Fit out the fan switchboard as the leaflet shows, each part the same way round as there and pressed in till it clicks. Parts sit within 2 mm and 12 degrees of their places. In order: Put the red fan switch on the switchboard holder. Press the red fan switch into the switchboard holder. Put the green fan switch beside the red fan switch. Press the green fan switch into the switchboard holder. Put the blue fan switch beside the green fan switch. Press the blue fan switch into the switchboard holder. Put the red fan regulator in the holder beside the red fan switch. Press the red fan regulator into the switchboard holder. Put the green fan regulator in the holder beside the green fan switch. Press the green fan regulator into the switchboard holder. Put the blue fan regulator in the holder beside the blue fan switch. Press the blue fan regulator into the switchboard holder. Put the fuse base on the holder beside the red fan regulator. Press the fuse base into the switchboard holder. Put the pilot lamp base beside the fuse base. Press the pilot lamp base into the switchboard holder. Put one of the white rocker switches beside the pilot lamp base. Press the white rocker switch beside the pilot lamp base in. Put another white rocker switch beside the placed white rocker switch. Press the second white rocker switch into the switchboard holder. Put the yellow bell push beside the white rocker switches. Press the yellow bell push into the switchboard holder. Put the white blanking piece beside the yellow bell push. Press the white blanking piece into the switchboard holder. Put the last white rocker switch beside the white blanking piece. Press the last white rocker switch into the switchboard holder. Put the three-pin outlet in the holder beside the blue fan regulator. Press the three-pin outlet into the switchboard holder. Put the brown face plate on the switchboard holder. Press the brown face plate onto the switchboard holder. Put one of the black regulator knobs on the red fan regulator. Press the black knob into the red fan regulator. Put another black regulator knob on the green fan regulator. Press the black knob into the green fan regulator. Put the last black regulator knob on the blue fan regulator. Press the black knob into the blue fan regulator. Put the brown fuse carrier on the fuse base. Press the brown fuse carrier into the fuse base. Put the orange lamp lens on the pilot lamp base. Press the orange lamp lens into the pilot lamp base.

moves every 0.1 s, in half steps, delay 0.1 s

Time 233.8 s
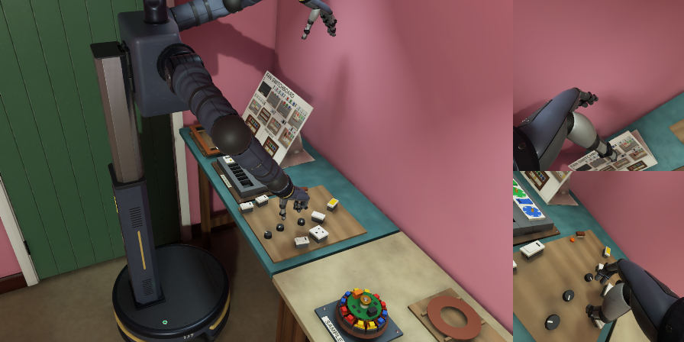C534 R541736531500600500574500567051t515514624i523580625m506580626r490540566l479539560e493627473 L564618637500600500408500460096t515512623i521394624m504394625r487393622l472396602e487601679

R542532428500566500500e480538496
R537538426498566501500e478540495
R523528450499544498500
R511512482499520498500
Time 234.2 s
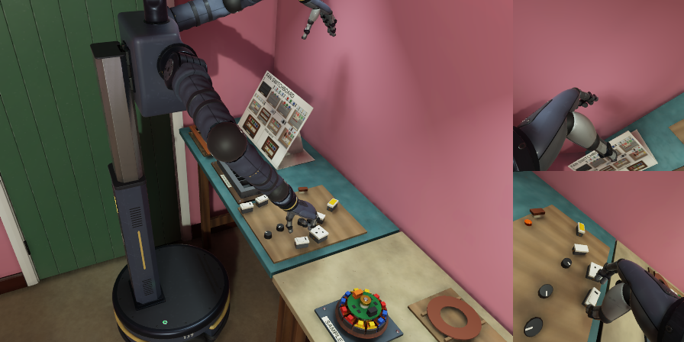C534 R548742518499600500595501531051t515514624i523580625m506580626r490540566l479539560e490633472 L564618638500600500408500460096t515512623i521394624m504394625r487393622l472396602e487601679

R503504497
hold
hold
R501524502
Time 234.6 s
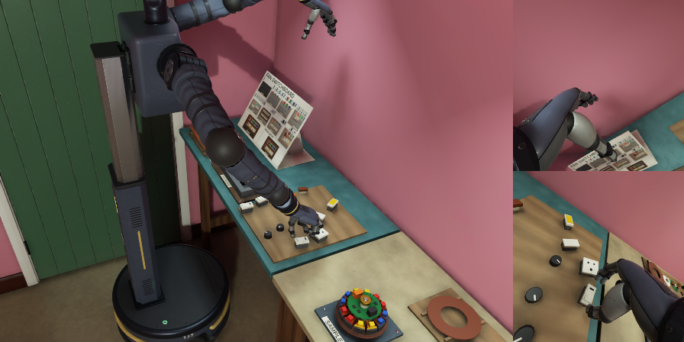C534 R550744516500600500597500522051t515514624i523580625m506580626r490540566l479539560e489635472 L564618638500600500408500460096t515512623i521394624m504394625r487393622l472396602e487601679

R501548502
R499546503
R499530503
R499514503
